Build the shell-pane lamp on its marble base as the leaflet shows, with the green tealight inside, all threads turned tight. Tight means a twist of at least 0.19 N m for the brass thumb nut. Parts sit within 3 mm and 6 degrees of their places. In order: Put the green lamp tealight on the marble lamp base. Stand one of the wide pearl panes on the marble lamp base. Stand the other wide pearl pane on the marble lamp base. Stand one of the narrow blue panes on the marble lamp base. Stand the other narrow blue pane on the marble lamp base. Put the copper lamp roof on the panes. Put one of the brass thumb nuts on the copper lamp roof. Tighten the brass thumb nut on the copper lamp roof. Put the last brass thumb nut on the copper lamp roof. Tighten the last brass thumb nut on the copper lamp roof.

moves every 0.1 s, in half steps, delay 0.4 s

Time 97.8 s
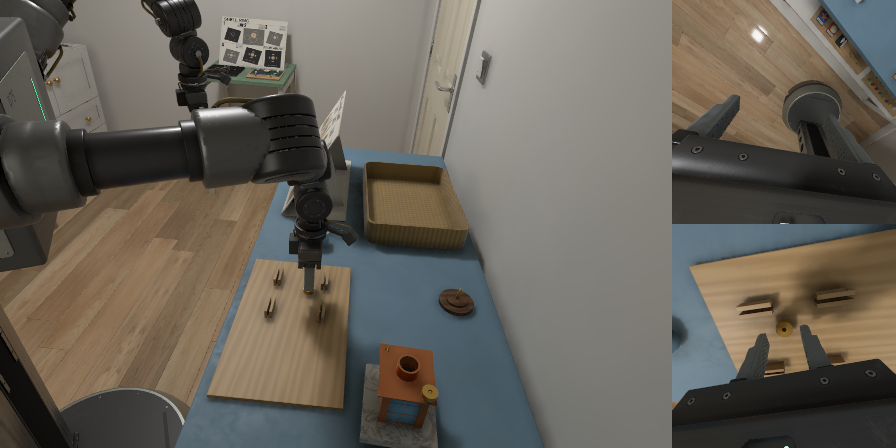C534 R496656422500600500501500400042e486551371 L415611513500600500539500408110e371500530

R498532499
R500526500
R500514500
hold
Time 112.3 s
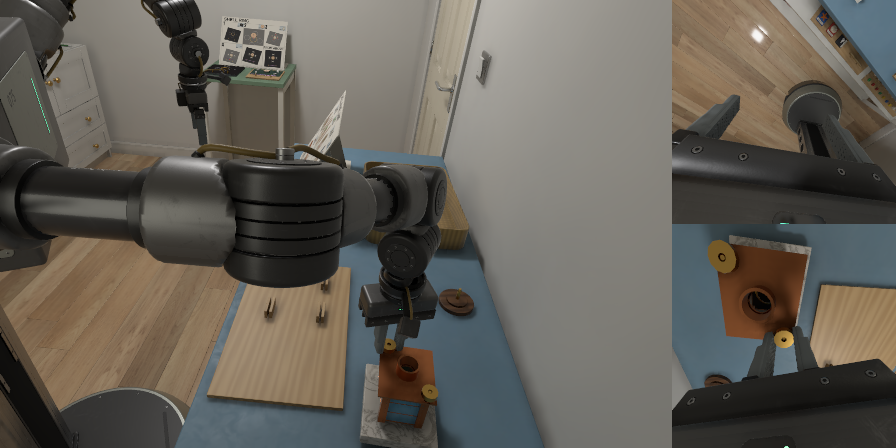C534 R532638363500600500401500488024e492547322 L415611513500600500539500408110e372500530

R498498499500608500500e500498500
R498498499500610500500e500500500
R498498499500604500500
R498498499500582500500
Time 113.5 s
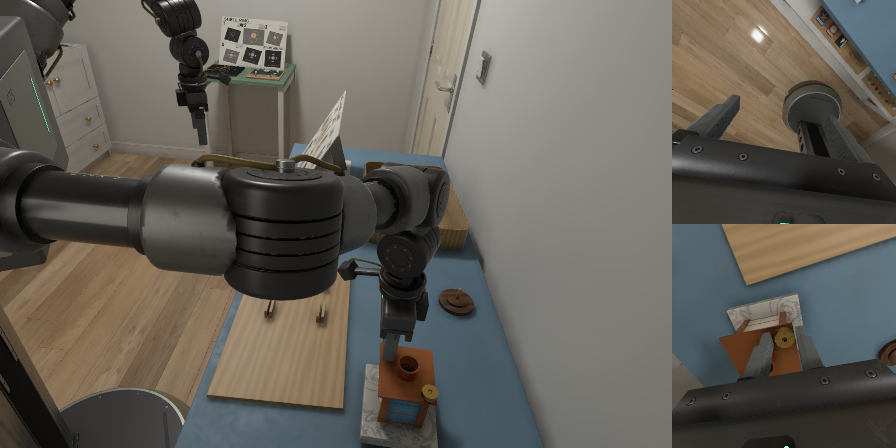C534 R531638363500600500509500600031e492550321 L415611513500600500539500408110e372500530

R500498500500392500500
R500498500500392500500
R500500500500392500500e499492502
R500500500500392500500e500500500
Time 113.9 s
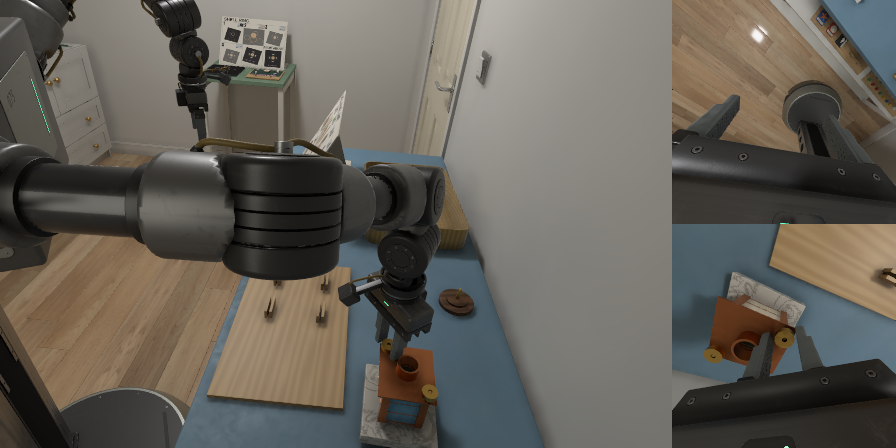C534 R531638363500600500442500581031e492546322 L415611513500600500539500408110e371500530

R501500498500394500500
R501500498500392500500e500500500
R500500500500394500500
R498500499500392500500e499502497
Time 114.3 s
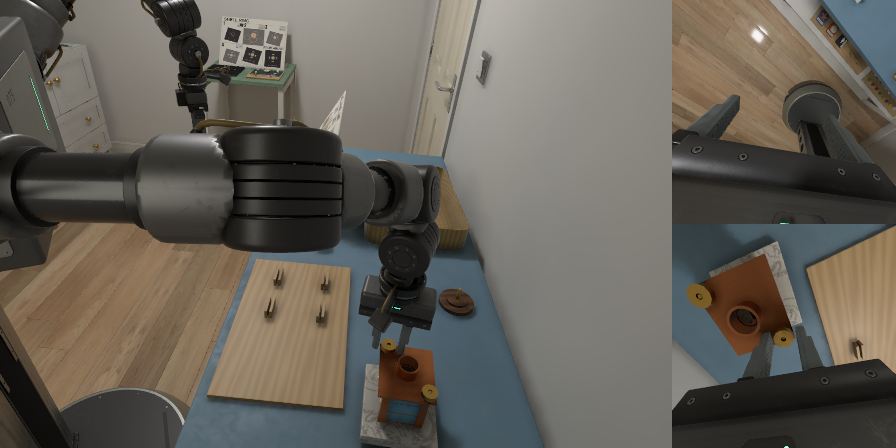C534 R531638363500600500401500515031e491542324 L415611513500600500539500408110e372500530

R499498502501392498500e499500497
R500500500501394498500e500506496
R500498500498394499500
R498500499498392499500e500500500
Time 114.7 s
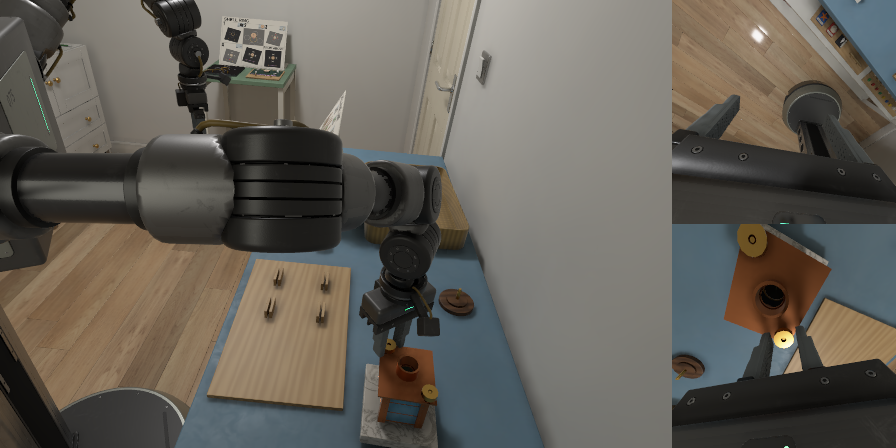C534 R531638363500600500419500441031e491542324 L415611513500600500539500408110e372500530

R500500500500392500500e500506496
R500500500500394500500
R500500500500392500500e500500500
R500500500500392500500
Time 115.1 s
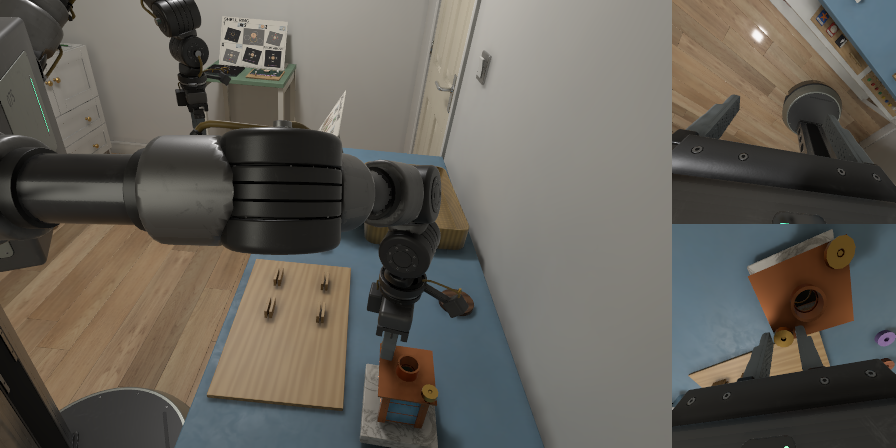C534 R531638363500600500485500401031e491542324 L415611513500600500539500408110e372500530

R500500500500394500500e499500497
R500498500500392500500
R498500499500394500500e499500497
R500498500500392500500e500502500
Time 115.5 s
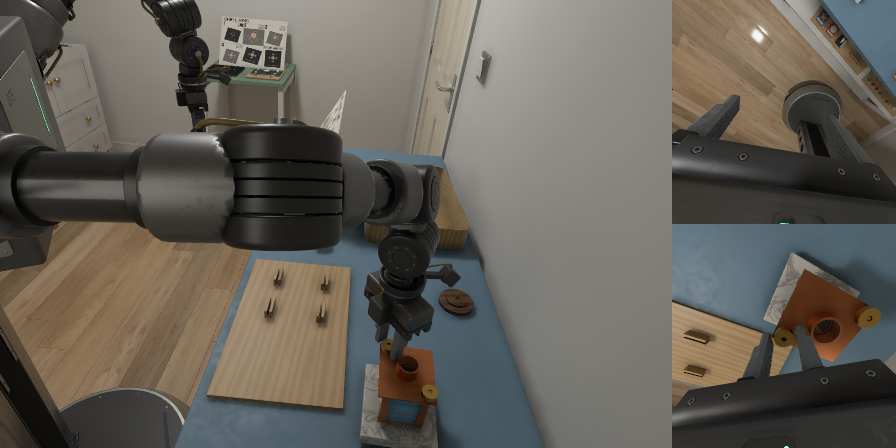C534 R531638363500600500560500420031e491542324 L415611513500600500539500408110e372500530

R500500500500398500500e501508498
R500500500500418500500
R498500499500442500500
R500500500500470500500
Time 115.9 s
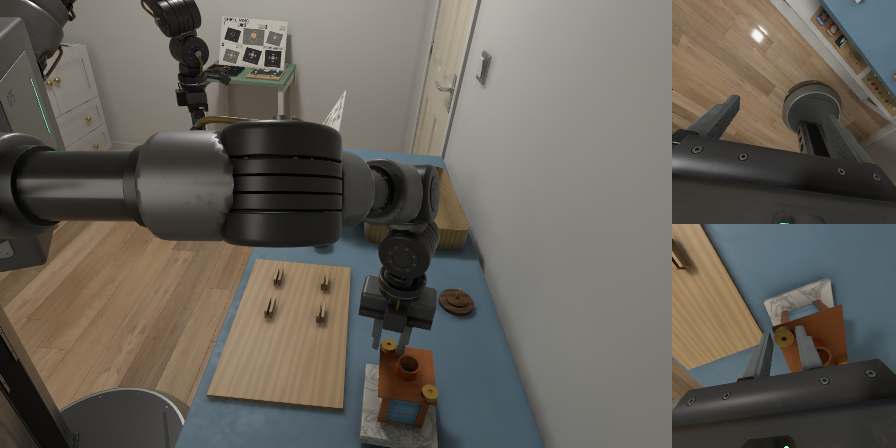C534 R531638363500600500599500487031e491542324 L415611513500600500539500408110e371500530

hold
R500500500
hold
R500500500500502500487
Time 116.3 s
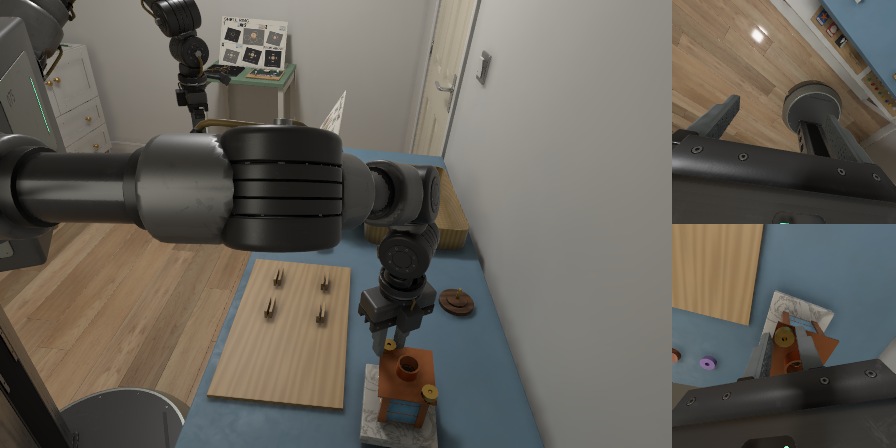C534 R531638363500600500589500546031e491542324 L415611513500600500539500408110e372500530

R500500500500512500500
R500500500500528500500
R500500500500560500500
R498500499500590500500
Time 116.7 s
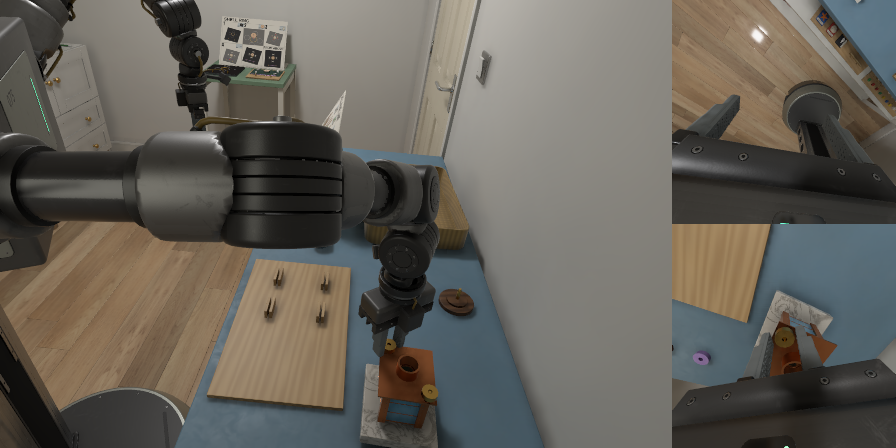C534 R531638363500600500587500549031e491541324 L415611513500600500539500408110e372500530

R498500499500604500500
R498500499500608500492
R498500499500608500500
R498500499500608500500e500512496
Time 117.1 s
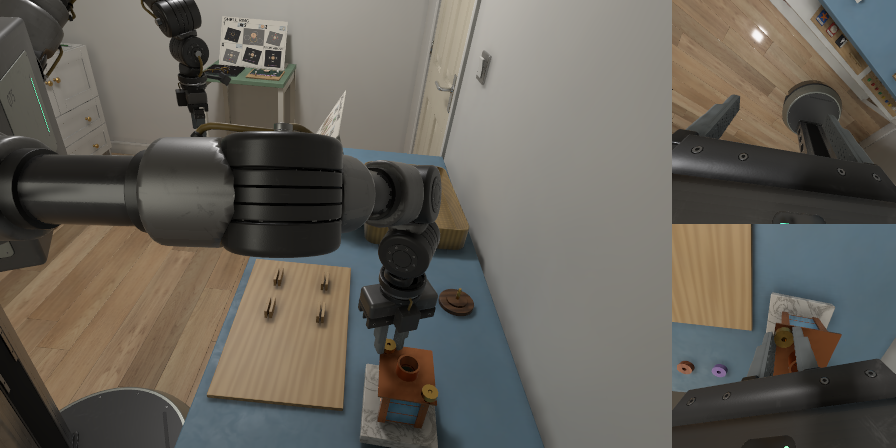C534 R531638363500600500598500520024e491543324 L415611513500600500539500408110e372500530

R498500499500608500500e500502500
R498500499502608501500e499496497
R498500499502608501500
R498500499500606500500e500500500
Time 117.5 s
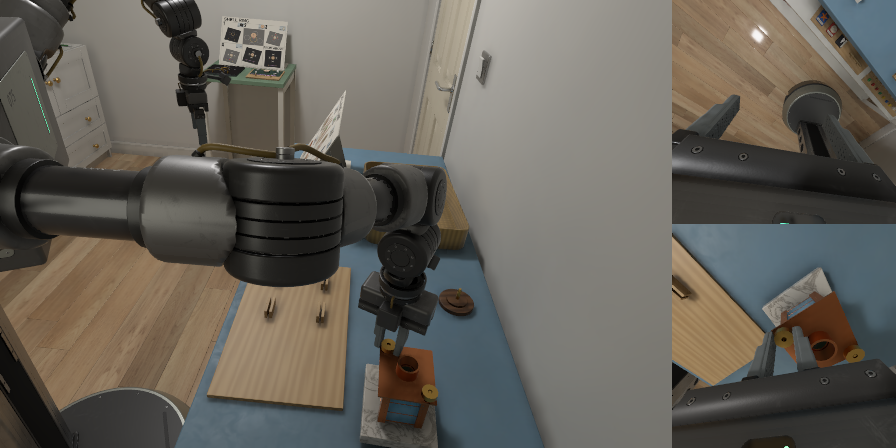C534 R532638363500600500583500444024e492547322 L415611513500600500539500408110e372500530

R498500499500608500500e500498500
R498500499500608500500e500496500
R498500499500608500500e500500500
R498500499502608501500e499498497
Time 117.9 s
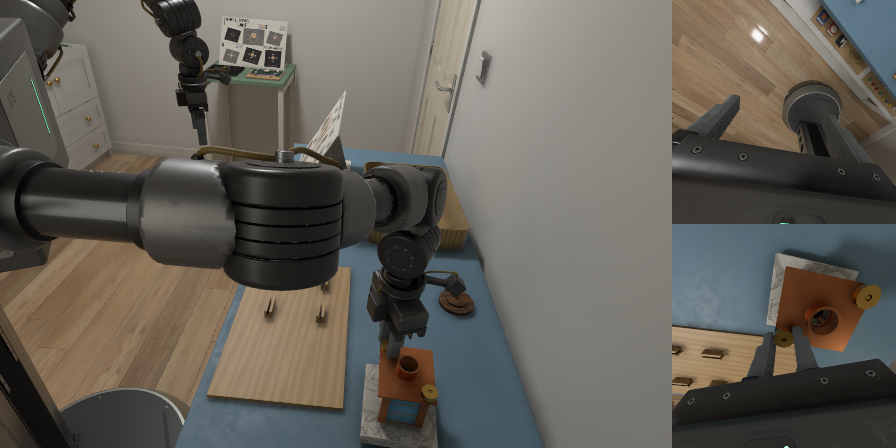C534 R532638363500600500519500402024e492548322 L415611513500600500539500408110e371500530

R498500499502608501500
R498500499500606500500e500500500
R498500499500608500500e500496500
R498500499500608500500e500496500
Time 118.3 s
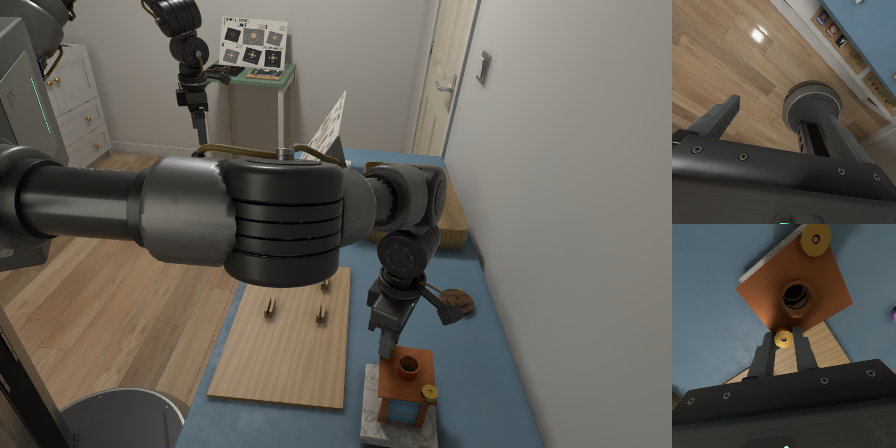C534 R532638363500600500443500418024e492547322 L415611513500600500539500408110e372500530

R498500499500608500500e500502500
R498500499500608500500e500500500
R498500499500608500500e500500500
R498500499502608501500e499498497
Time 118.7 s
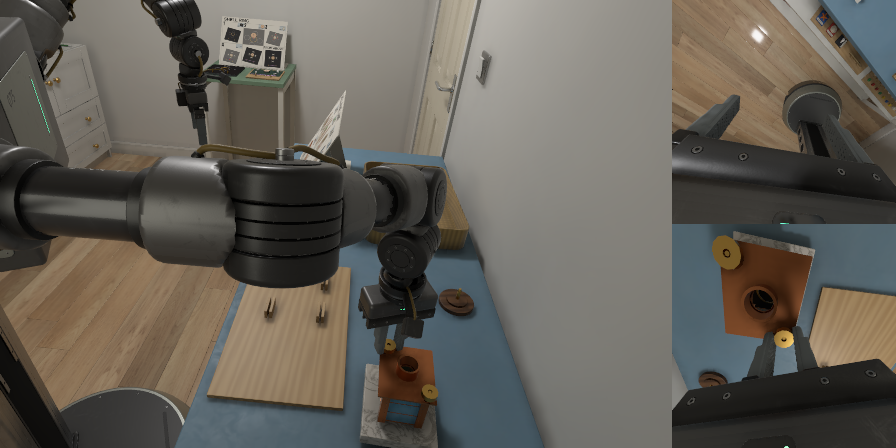C534 R531638363500600500402500483024e492547322 L415611513500600500539500408110e371500530

R498500499502608501500
R498500499500608500500e500500500
R498500499500608500500e500496500
R498500499502602501500
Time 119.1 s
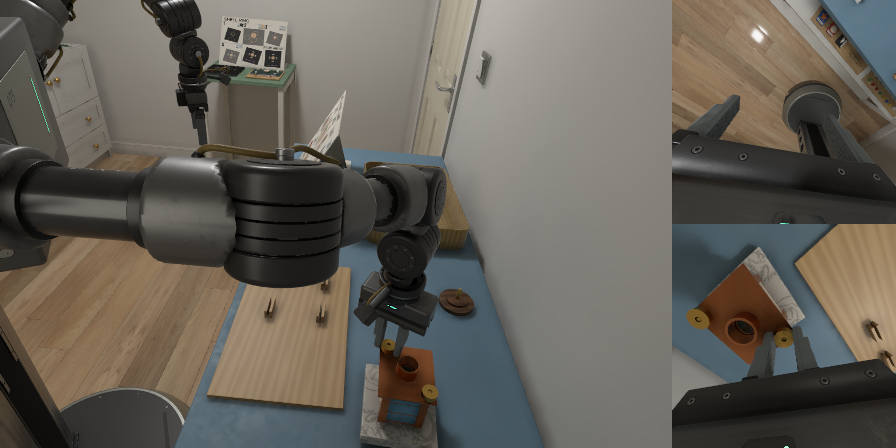C534 R531638363500600500413500550024e492548322 L415611513500600500539500408110e372500530

R498500499502582501500
R498500499502556501510
R498500499500518500507
R498500499500484500500
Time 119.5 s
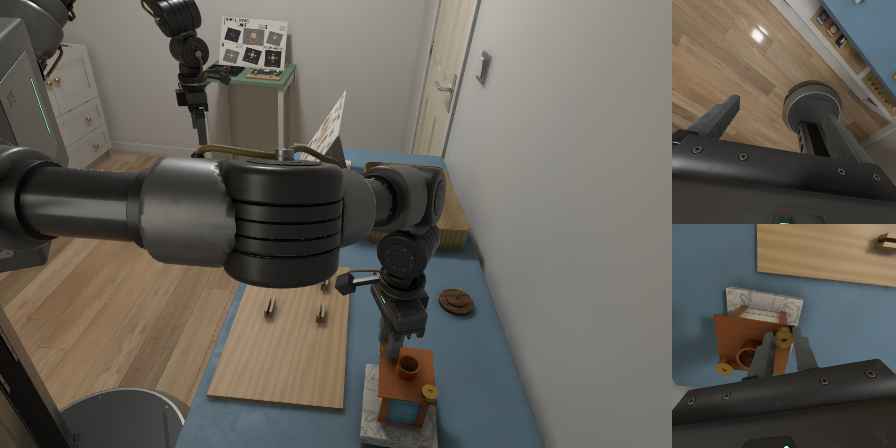C534 R531638363501600500484500599024e492548322 L415611513500600500539500408110e371500530

R498500499500442500500e500484504
R502498501502410501500
R502498501500396500500
R500500500500396500500
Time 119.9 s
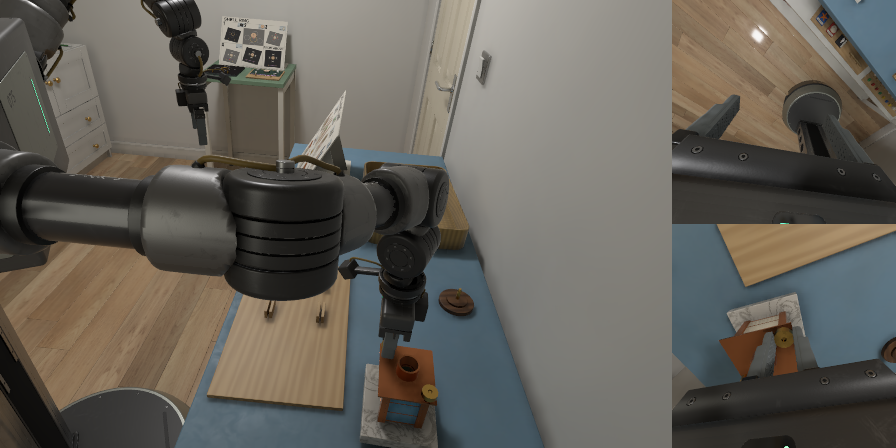C534 R531638363500600500514500599030e492550321 L415611513500600500539500408110e371500530

R500500500500396500500
R498500499500394500500e499476506
R500498500500394500500
R500498500500396500500e500492504
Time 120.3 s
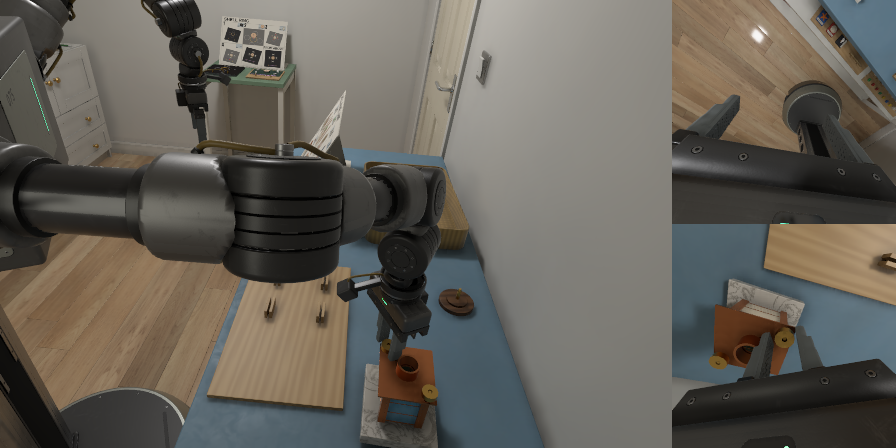C534 R531638363500600500452500588031e492547322 L415611513500600500539500408110e372500530

R500498500500394500500
R500500500500394500500e500502500
R500500500500396500500
R498502499500396500500e499500497
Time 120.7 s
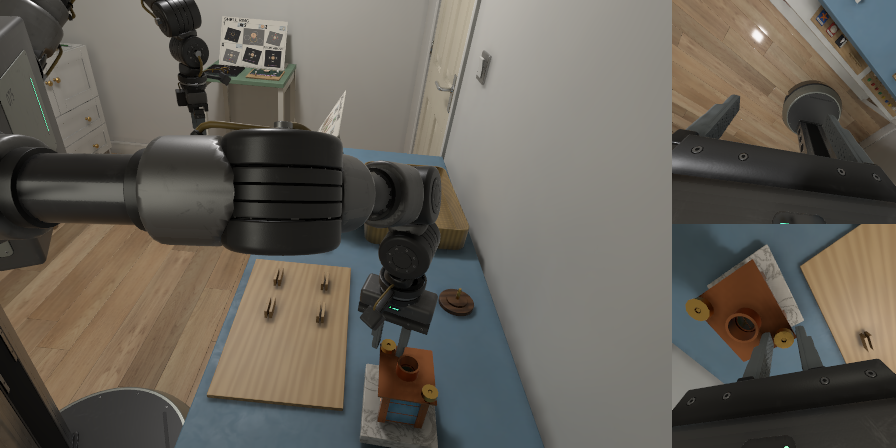C534 R531638363500600500404500529031e491542324 L415611513500600500539500408110e372500530

R500500500501396498500e500506496
R500500500501394498500
R500500500500394500500e500500500
R500500500498394499500
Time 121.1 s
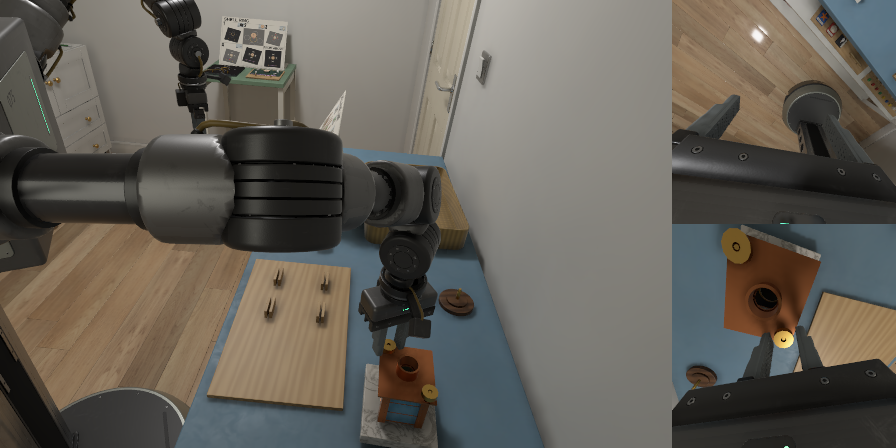C534 R531638363499600500411500454031e491542324 L415611513500600500539500408110e371500530

R500500500500394500500e500502500
R500498500500396500500
R498500499500396500500e500506496
R500498500500394500500
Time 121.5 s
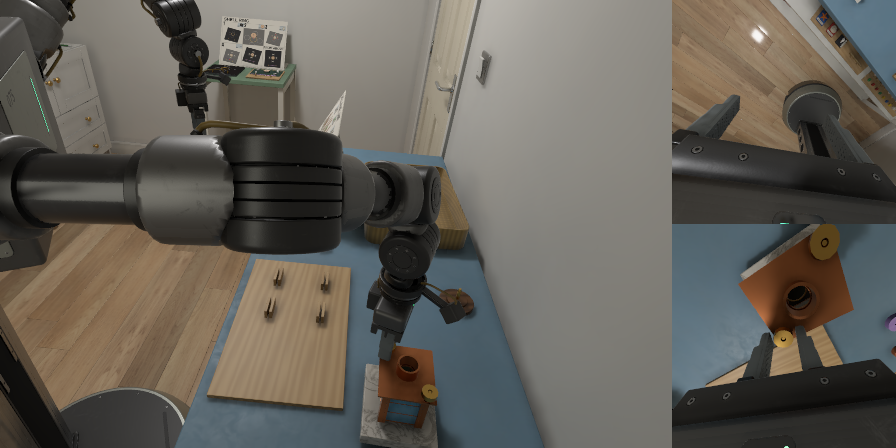C534 R531638363500600500469500405031e491542324 L415611513500600500539500408110e372500530

R500500500500394500500e500500500
R500500500501394498500e499500497
R498500499500396500500e499500497
R500498500500394500500e500500500
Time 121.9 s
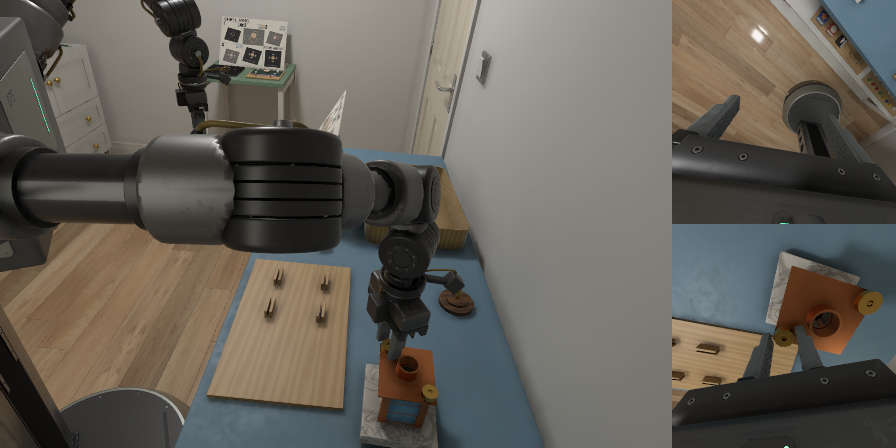C534 R531638363500600500544500410031e491542324 L415611513500600500539500408110e371500530

R500498500500394500500
R500500500500398500500e501506498
R500500500500420500500
R500502500500444500500
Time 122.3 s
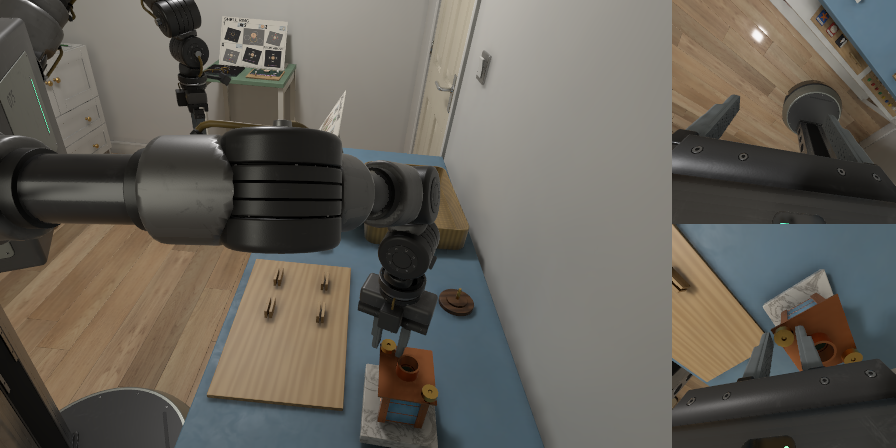C534 R531638363500600500595500468031e491542324 L415611513500600500539500408110e371500530

R500500500500470500500
hold
hold
R500500500500500500500
